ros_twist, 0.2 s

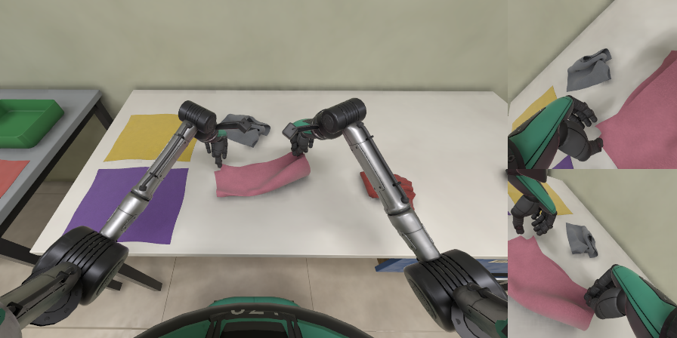R 521 -127 902, -4 -1 -100, 95 31 -4, 0, tips 15 45 123, 22 49 125, 3 50 126, -13 47 121, -27 49 110. L 535 104 853, -21 1 -98, -97 7 21, 30, tips 15 -25 124, 21 -70 126, 4 -69 126, -13 -70 122, -28 -72 109. Base. Head 0 49. Camera 104 0 1359, 61 0 -79, 0 -100 0

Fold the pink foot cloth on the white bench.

right_twist: {linear: {x: -0.033, y: -0.001, z: 0.016}, angular: {x: 0.00, y: 0.00, z: 0.00}}
right_gripper: {position: 0.000}
right_thumb: {thumb_x: 0.000, thumb_y: 0.000, thumb_z: 0.000}
right_index: {index_x: 0.000, index_y: 0.000, index_z: 0.000}
right_middle: {middle_x: 0.000, middle_y: 0.000, middle_z: 0.000}
right_ring: {ring_x: 0.000, ring_y: 0.000, ring_z: 0.000}
right_little: {little_x: 0.000, little_y: 0.000, little_z: 0.000}
left_twist: {linear: {x: 0.002, y: -0.005, z: 0.004}, angular: {x: 0.00, y: 0.09, z: 0.00}}
left_gripper: {position: 0.030}
left_thumb: {thumb_x: 0.000, thumb_y: 0.000, thumb_z: 0.000}
left_index: {index_x: 0.000, index_y: 0.000, index_z: 0.000}
left_middle: {middle_x: 0.000, middle_y: 0.000, middle_z: 0.000}
left_ring: {ring_x: 0.000, ring_y: 0.000, ring_z: 0.000}
left_little: {little_x: 0.000, little_y: 0.000, little_z: 0.000}
cmd_vel: {linear: {x: 0.000, y: 0.000}, angular: {z: 0.00}}
head: {pan: 0.00, tilt: 0.00}
